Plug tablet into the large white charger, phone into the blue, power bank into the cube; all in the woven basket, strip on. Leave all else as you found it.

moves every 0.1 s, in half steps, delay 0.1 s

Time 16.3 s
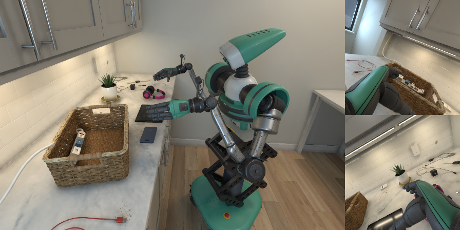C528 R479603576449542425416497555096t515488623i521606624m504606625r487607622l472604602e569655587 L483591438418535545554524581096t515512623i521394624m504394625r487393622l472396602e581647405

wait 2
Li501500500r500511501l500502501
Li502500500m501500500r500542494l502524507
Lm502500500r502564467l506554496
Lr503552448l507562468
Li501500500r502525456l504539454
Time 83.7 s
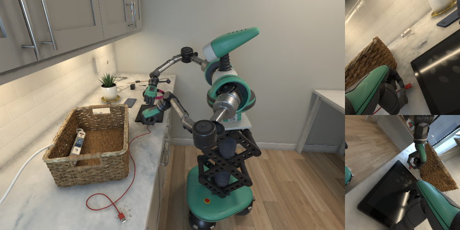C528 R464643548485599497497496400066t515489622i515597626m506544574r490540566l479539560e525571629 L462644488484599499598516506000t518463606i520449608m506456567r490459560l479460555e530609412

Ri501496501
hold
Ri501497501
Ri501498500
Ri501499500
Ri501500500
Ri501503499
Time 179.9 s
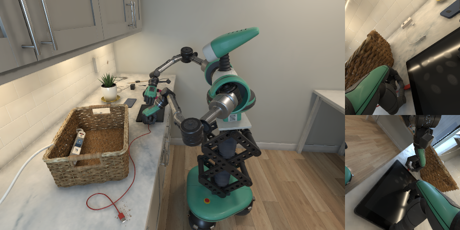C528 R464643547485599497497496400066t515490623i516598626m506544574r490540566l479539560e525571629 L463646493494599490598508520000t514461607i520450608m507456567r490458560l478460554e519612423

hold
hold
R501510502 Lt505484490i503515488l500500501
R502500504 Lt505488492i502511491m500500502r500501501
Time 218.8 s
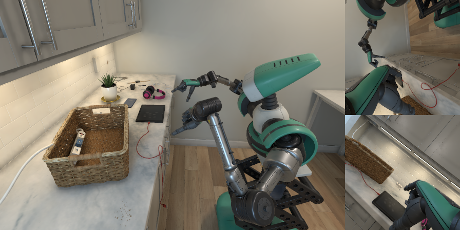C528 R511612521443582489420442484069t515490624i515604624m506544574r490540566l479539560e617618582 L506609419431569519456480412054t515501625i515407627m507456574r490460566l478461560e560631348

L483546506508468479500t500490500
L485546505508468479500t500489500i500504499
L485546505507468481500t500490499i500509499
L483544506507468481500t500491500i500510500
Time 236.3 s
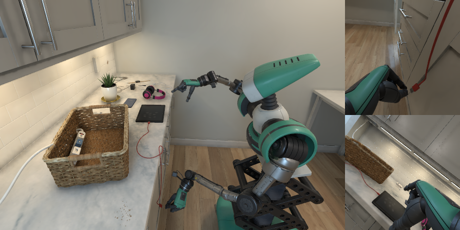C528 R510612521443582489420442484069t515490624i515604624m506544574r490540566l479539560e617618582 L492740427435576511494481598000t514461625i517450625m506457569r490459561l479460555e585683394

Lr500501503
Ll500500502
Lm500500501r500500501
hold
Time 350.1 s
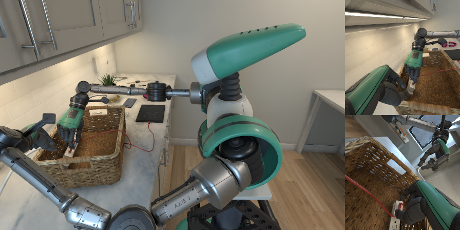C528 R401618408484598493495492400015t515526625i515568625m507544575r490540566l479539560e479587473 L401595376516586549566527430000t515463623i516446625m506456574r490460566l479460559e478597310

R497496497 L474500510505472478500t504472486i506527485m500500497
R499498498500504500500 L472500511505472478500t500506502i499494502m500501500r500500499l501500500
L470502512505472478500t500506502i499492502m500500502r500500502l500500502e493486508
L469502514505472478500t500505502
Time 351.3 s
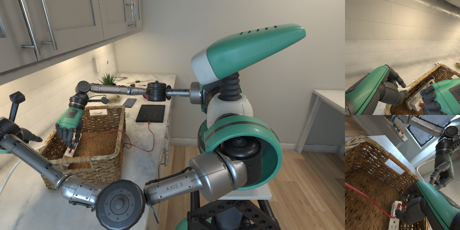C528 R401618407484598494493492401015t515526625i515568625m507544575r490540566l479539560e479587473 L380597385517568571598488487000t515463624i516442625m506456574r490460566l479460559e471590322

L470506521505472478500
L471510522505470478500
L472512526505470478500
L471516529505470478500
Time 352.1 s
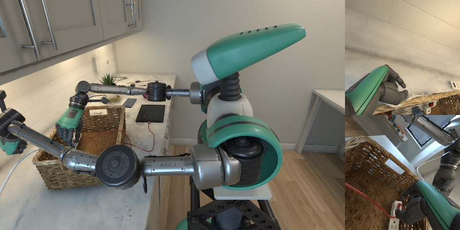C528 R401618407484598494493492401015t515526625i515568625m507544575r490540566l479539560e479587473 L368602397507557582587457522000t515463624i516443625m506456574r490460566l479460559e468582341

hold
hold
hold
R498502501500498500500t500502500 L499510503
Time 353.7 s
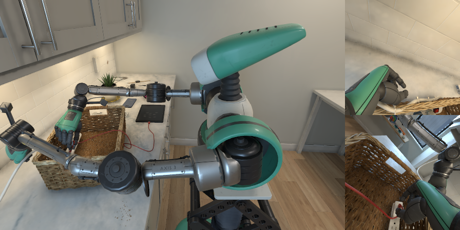C528 R400620406484598493495492400012t515527625i515564625m506544575r490540566l479539560e479587471 L368613397504557582586457526000t515463624i516443625m506456574r490460566l479460559e468588340

hold
Rt500500499
Rt500501499
L504500500
R501500502t500501500 L510502502
L512504503
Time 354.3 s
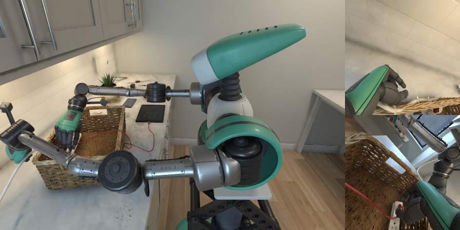C528 R400620406484598493495492400011t515528624i515564625m506544575r490540566l479539560e479587471 L368613397504558582586457526000t515463624i516443625m506456574r490460566l479460559e468589338

R499500503 L513504505l500501501
L515504504e502508477
R501500502 L515504504
L511504506
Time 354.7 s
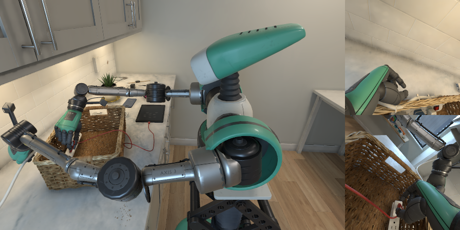C528 R400620407484598493495492400010t515529624i515564625m506544575r490540566l479539560e479587471 L370613397505558582586457525000t515463624i516443625m506456574r490460566l479460559e469590335

Ll499502502
hold
R501498502
hold
Ll499501503
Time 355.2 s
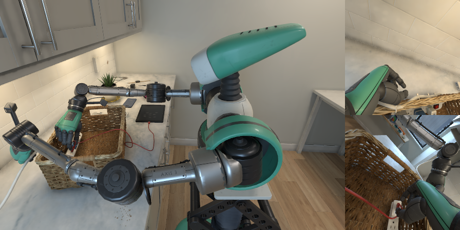C528 R400620407484598493495492400010t515529624i515564625m506544575r490540566l479539560e479587471 L371613398505558582586456525000t515463624i516443625m506456574r490460566l479461559e469590334

R503500503
R506500504
R507500506
R506498504t499500499
R506498504 Ll499501503
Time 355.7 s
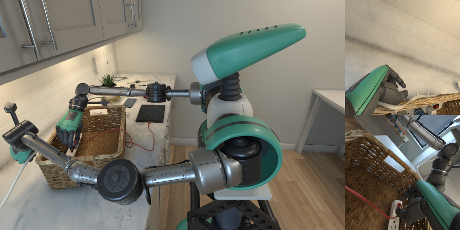C528 R401620407484598493495492400010t515529624i515564625m506544575r490540566l479539560e479588473 L371613398505558581586456525000t515463624i516443625m506456574r490460566l479461559e469590334

hold
hold
Rt500499501
Ll499501503
Rt500503501i500495500
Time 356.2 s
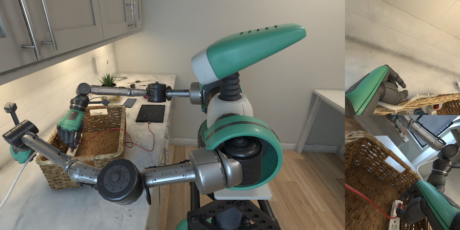C528 R401620408484598493495492400010t515529624i515564625m506544575r490540566l479539560e480588473 L371613398505558581586456525000t515463624i516443625m506456574r490460566l479461559e469590334

Rt500504500 Ll499501504
Rt500505500i501495500
Rt500505500i501495500
Rt500504500i501495500 Ll499501503
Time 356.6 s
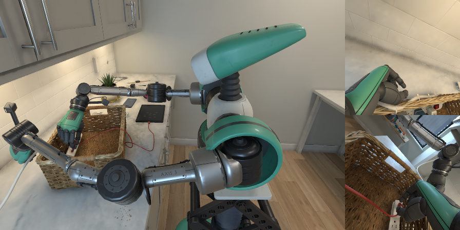C528 R401620408484599493495492400002t515534624i516558626m506544575r490540566l479539560e480588473 L371613397505558581586457525000t515463624i516443625m506456574r490460566l478461560e469590334

Rt500504500i500495500
Rt500505500i500495500
Rt500505500i501494499
Rt500505500i500499500
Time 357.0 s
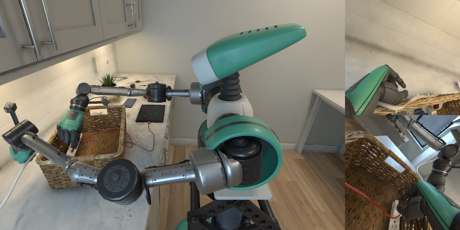C528 R401620408484598493495492400000t515538625i516554626m506544575r490540566l479539560e480588473 L371613397505558581586457525000t515463624i516443625m506456574r490460566l478461560e469590334

Rt500506500
Rt500507499i500500499
Rt500507499
Rt501509496i502487496m500500499l500500499
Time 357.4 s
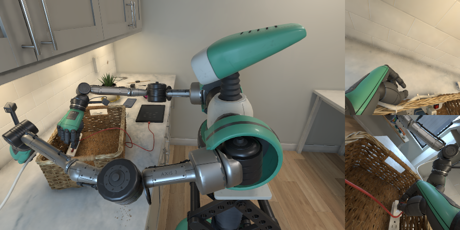C528 R401620408484598493495492400000t515542625i516557627m506544575r490540566l479539560e480588473 L371613397505558581587457525000t515463624i516443625m506456574r490460566l478461560e469590334

Rt501507497m500500498r500500498l500500498
Rm500500497
Rr500500498l501500498
hold
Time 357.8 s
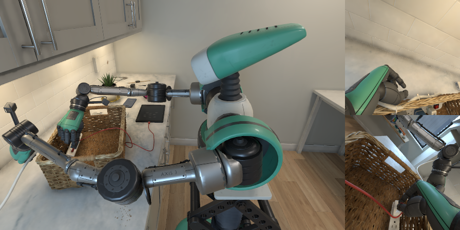C528 R401620408484598493495492400000t515540625i516554626m506544572r490540564l479539558e480588473 L371613397505558581587457525000t515463624i516443625m506456574r490460566l478461560e469590334

hold
R498504501r500500499
R496506502
R496508502m500500499 Ll499500503
R494512501
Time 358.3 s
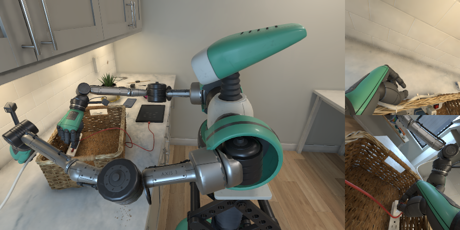C528 R401620408484598493495492400000t515540625i516554626m506544571r490540563l479539557e480588473 L371613397505558581587457525000t515463624i516443625m506456574r490460566l478461560e469590334

R492514502
R492516502
R491518500 Ll499501502
R489522501t500510497
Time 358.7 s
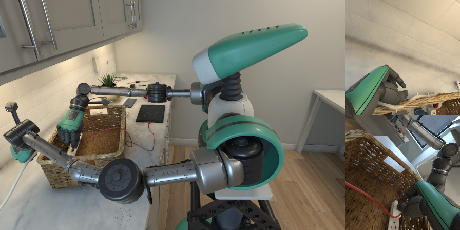C528 R401620408484598493495492400000t516540625i516554626m506544571r490540563l479539557e479588472 L372612398505558581587457525000t515463624i516443625m506456574r490460566l478461560e469590334

Rt500511496i502489496
Rt500512496i502488496l500501499
Rt500514495i502486495m500500499r499501499 Ll498502502
hold
Rt501516495i503484494r500501499l500500499 Ll498502501
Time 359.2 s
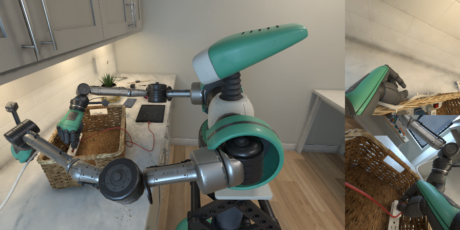C528 R401620407484598493495492400000t516540625i516554626m506544570r490541562l479540556e479588472 L372612398505558581587457525000t515463624i516443625m506456574r490460566l478461560e469590334

Rt501517494i503483493m500500499r500500499
Rt501518494i503482493
Rt500519493i503481492m500500499r500500499
R489522501t501520492i504479491m500500499l500500499
R487526500 Ll498501501
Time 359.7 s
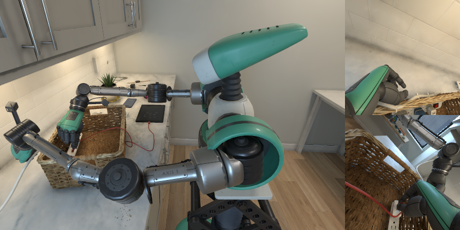C528 R401621408484598493495492400000t517541625i518554626m506544569r490541561l479540555e479588472 L372612398505558581587457525000t515463624i516443625m506456574r490460566l478462560e469590335

R487528500t500522491i502477490m500500499r500501499
R488526499
R487528500t501524490i504475489m500500499
R484530499t501525489i504474488r500500499
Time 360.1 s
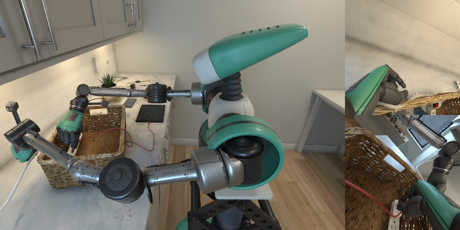C528 R400621408484598493495492400000t517541625i517554626m506544568r490542560l478540555e479588471 L372612398505558581587457525000t515463624i516443625m506456574r490460566l477462560e469590335

Rt502526488i505473487m500500499l500501499
R487530500t502528487i505472486
hold
Rt502530486i506471485m500500499r500500499
Rt502531485i506470484l501500499 Ll498501502
Ri506469483
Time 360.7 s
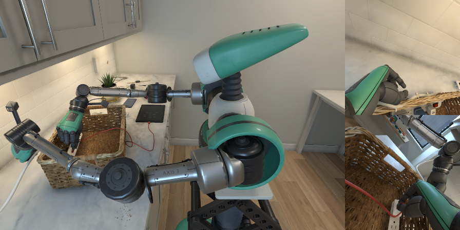C528 R400621408484598492496492400000t517540625i516553626m506544566r490542559l478541554e479588470 L372612398506558581587457525000t515463624i516443625m506456574r490460566l477461560e469590335

R491520500t502533484i506468483m500501499r500501499
R496510500t503534483i507467481
R498504501e503494512
R500498500t503535482i507465480m500500499r499500499l500500499
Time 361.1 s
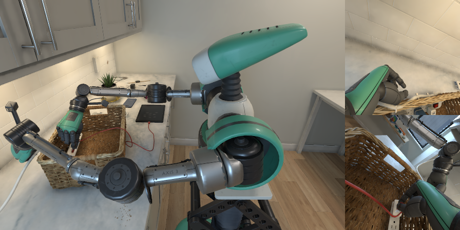C528 R400621408484598493495492400000t517541625i517553626m506545565r490542558l479541553e479589471 L372612398506558581587457525000t515463624i516443625m506456574r490460566l477462560e469590335

R500498500
R499502498t502528486i506472485
Rt501523490i505477489
Rt500518493i503482492m500500501r500500501l500500501 L500508500
Rt500515494i503485494m500499502 Ll499501501
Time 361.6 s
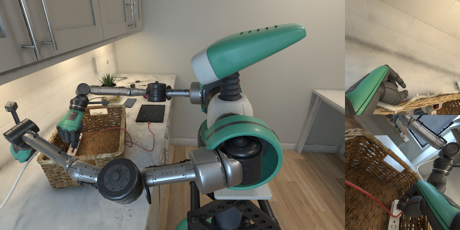C528 R401621408484598493495493400000t517542624i516552626m506545565r490542558l478541552e479587473 L371612398505558581586457526000t515463624i516443625m506456574r490460566l477462560e469590334

Rt499508496i501492496m500499504r500500502l500500502
Rt497495499i498504499m500500506r500499505l500500503
Rt497486500i497514500m500500506l501498505
Rt499485500i498515500m500500506r500500504
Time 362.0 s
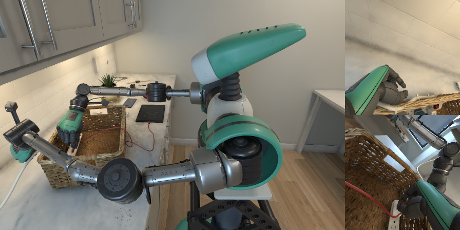C528 R401621408484598493495492400000t516537624i516557625m507544571r490541562l478540556e479588473 L371613398505558581586457526000t515463624i516443625m506456574r490460566l477462560e469590334

Rt499486500i498513500m500500502r500500502 Ll498500502
Rt499490500i499505500m500500502r500500502l500500502
Rt500493500i500501500
Rt500495500
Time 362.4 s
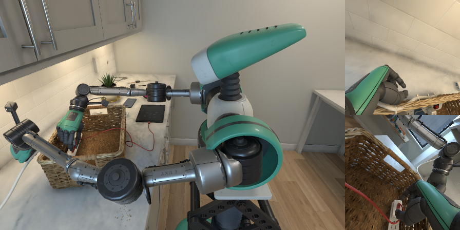C528 R401621408484598493495492400018t515523624i515569625m507544574r490541565l478539559e479587473 L371613398505558581586457526000t515463624i516443625m506456574r490460566l477462560e469590334

Rt500497500r500499501 Ll498500501
Rt499499500
Rt499500500
Rt499501500
R500498500t500502500 L500506500l498500501
R503490501 L496502500
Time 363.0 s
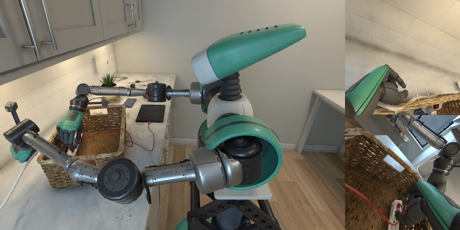C528 R401621408484598493495492400018t515523624i515568625m507544574r490540566l478539559e479587473 L371612398505558581586457526000t515463624i516443625m506456574r490460566l477462560e469590335

R504478500t500502501 L490494498
R507464501 L490474498
R509448500 L495452498l500499500
R514430502t500501500 L511440490l503499499
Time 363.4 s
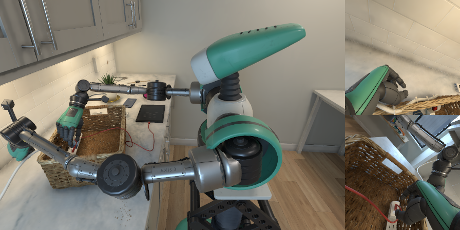C528 R402614408484598493495492400016t515525625i515568625m507544574r490540566l478539559e479585474 L370608398505557582586456526000t515463624i516443625m506456574r490460566l475462561e468587337

R519418502 L531442486
R519412502 L560454481
R518416501 L580470483l501500500
R511448499 L559486488
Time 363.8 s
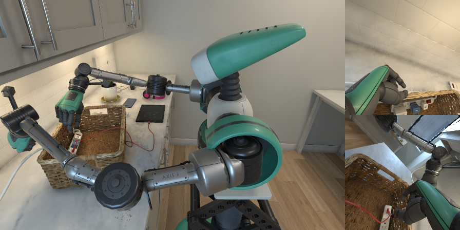C528 R405596409484598493495492400015t515526625i515568625m507544574r490540566l478539559e479577474 L380598394503557582586457527000t515463624i516443625m506456574r490460566l478461560e471589323

L522496496
Ll501500500
hold
R500500500
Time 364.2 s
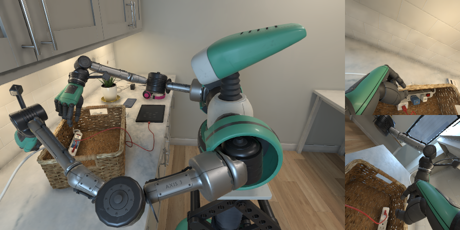C528 R405594409484599493495492400015t515526625i515568625m507544574r490540566l478539559e479576474 L383597394504557582586457526000t515463624i516443625m506456574r490460566l479461560e472590320

hold
L504498498
R502498499 L504498498
R502500499
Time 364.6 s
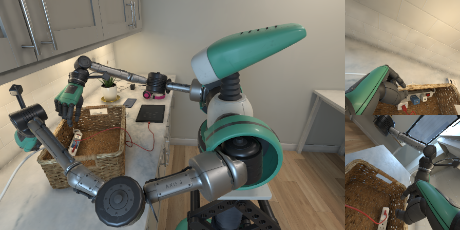C528 R406594408484599493495492400015t515526625i515568625m507544574r490540566l478539559e479576474 L384597394504557582586457526000t515463624i516443625m506456574r490460566l479461560e472590320

hold
R500500500
hold
B495499500
B483495500
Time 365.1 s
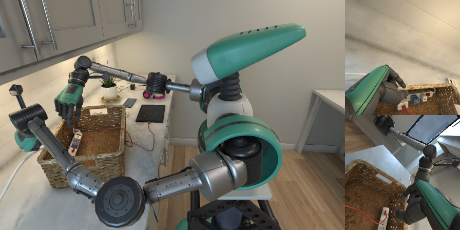C528 R406594408484599493495492400015t515526625i515568625m507544574r490540566l478539559e480576474 L384597394504557582586457526000t515463624i516443625m506456574r490460566l479461560e473590320

B469490501
B460488501
B459488501
B469491500
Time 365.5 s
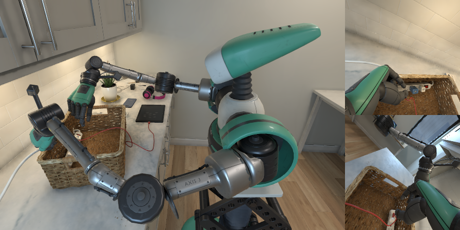C528 R419594411484599493495492400015t515526625i515568625m507544574r490540566l478539559e490576476 L397597397504557582586457526000t515463624i516443625m506456574r490460566l479461560e484590322

B486496501
hold
hold
hold
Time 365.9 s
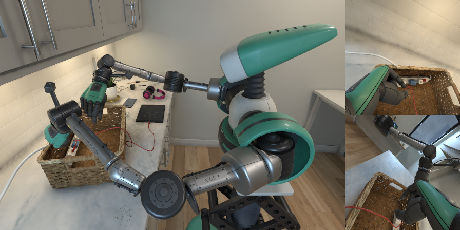C528 R424594412484599493495493400015t515526625i515568625m507544574r490540566l478539559e499576478 L402598397504557582586456526000t515463624i516443625m506456574r490460566l479461560e492590324

hold
hold
hold
hold
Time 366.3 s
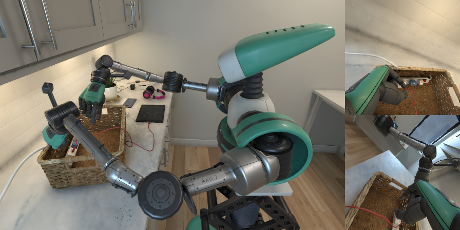C528 R426593412484598493495492400015t515526625i515568625m507544574r490540566l478539559e498576477 L404596397504557582586457526000t515463624i516443625m506456574r490460566l479461560e492590324

hold
hold
hold
Rt504502500i500504500m500500501
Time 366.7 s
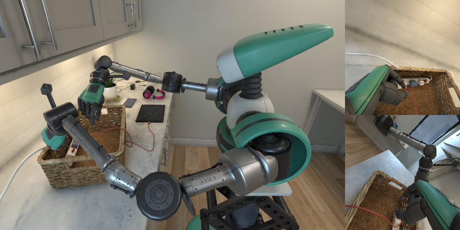C528 R425594412484599493495492400015t515526625i515568625m507544574r490540566l478539559e498576477 L403597397504557582586457526000t515463624i516443625m506456574r490460566l479461560e492590324

Rt528515497i500521500m499501514r500499505l501500501
Rt547534485i503549491m497530546r499509535l500500516
Rt547552468i505562478m495582543r494552554l492522540
Rt521559457i508548477m499601515r493596531l483563537
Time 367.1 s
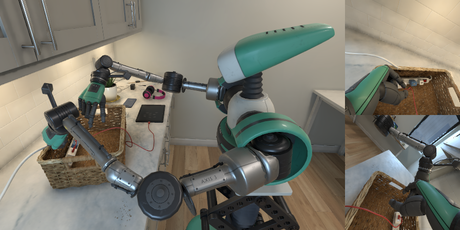C528 R425594412484599493495492400023t562555612i517614619m503571621r489548602l479540578e499576477 L403597397504557582586457526000t515463624i516443625m506456574r490460566l479461560e492590324

Rt496548462i509528480m501577486r494595497l481578512
Rt487528477i507512489r497558477l486558490
Rt492509493i502502499m501508494r500516489l496523488
Rt498494505i494478518m499480512r500496503
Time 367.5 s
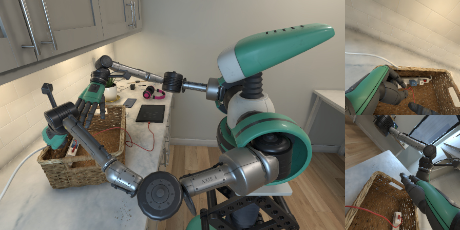C528 R425594412484599493495492400028t560602575i526642599m504648607r482643600l459616591e498576477 L403597397504557582586457526000t515463624i516443625m506456574r490460566l479461560e492590324

Rt495479513i491445530m499432516r502456520l502483510
Rt484466512i492419523m501403483r505413502l511441507
Rt471457503i497429508m503421456r507411465l517425478
Rt469461493m503463454r506443450l514444459
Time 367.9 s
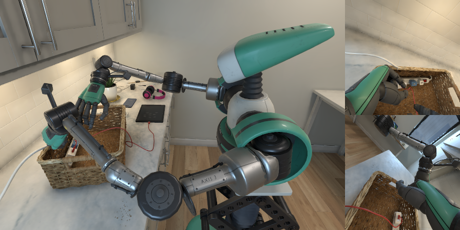C528 R425594412484599493495492400000t543570588i516565628m505551599r487557606l468559598e499576477 L403597397504557582586457526000t515463624i516443625m506456574r490460566l479461560e492590324

Rt478474493l509479463
Rt491489496i500495499m500499492
Rt498497499i501495499r500500494l501500495
R505500524498508501500t498499499i500498500
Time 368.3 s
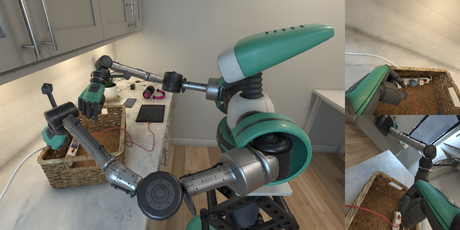C528 R425594412484599493495492400000t523545581i517549625m506544575r490540569l477538561e499576477 L403597397504557582586457526000t515463624i516443625m506456574r490460566l479461560e492590324

R510502568495522503500t499499499
R513506604492532502500t499499499
R515506614492534502500t499500499
R516506611492536502500t499500500e560520596
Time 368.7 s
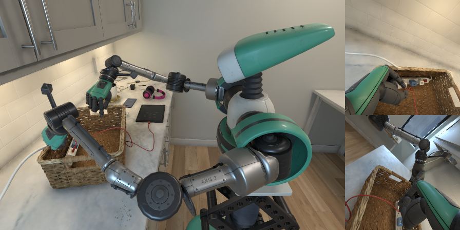C528 R427595427482598492479488403000t522544580i517547624m506543575r490540567l477538560e503580490 L403597397504557582586457526000t515463624i516443625m506456574r490460566l479461560e492590324

R517506609492536502500e563512588
R517504607489534501500
R516506610489534501500
R514506610492534502500
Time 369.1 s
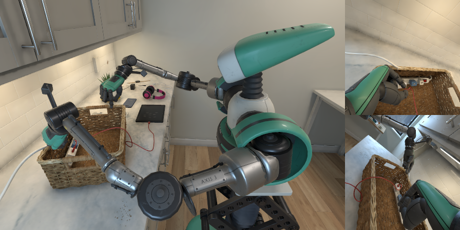C528 R430596453478597490452480414000t521544580i517547624m506543575r490540566l477539560e520585513 L403597397504557582586457526000t515463624i516443625m506456574r490460566l479461560e492590324

R516506610492534502500
R515504608492536502500
R515504608492536502500e570494542
R515506608492534502500e568488537
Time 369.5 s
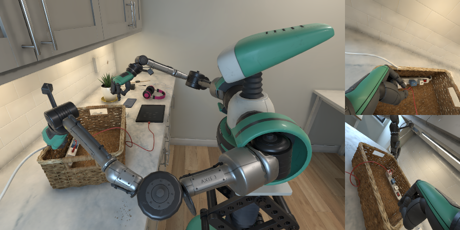C528 R433597476474596491432475431000t521544580i517547624m506543575r490540566l477539560e535586523 L403597397504557582586457526000t515463624i516443625m506456574r490460566l479461560e492590324

R516506610492534502500
R516506610492534502500
R515506608492536502500
R516514605492534502500
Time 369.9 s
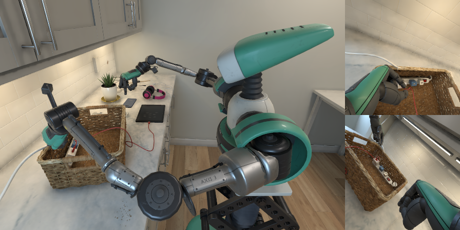C528 R436599500470595492417470453000t521544580i517547624m506543575r490540566l477539560e549584529 L403597397504557582586457526000t515463624i516443625m506456574r490460566l479461560e492590324

R514526602492534502500
R513546593495530503500
R510570579495526503500
R507586563496520500500
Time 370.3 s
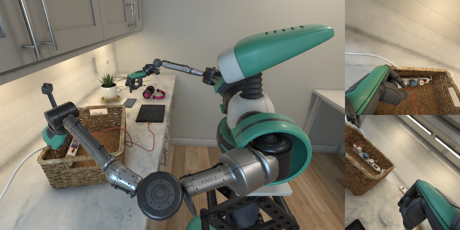C528 R439608520467594494409467473000t521544580i517547624m506543575r490540566l477539560e559583531 L403597397504557582586457526000t515463624i516443625m506456574r490460566l479461560e492590324

R506596550496516500500
R505600544496514502500
R504602542498514501500
R502578532498512501500
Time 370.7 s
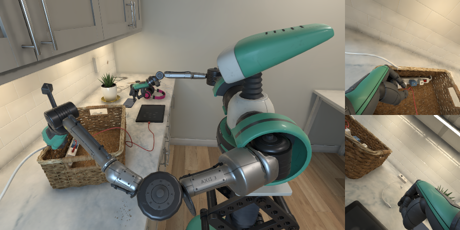C528 R440629530467594495407466485000t521544580i517547624m506543575r490540566l477539560e562585531 L403597397504557582586457526000t515463624i516443625m506456574r490460566l479461560e492590324

R502538514
R502508504
hold
hold
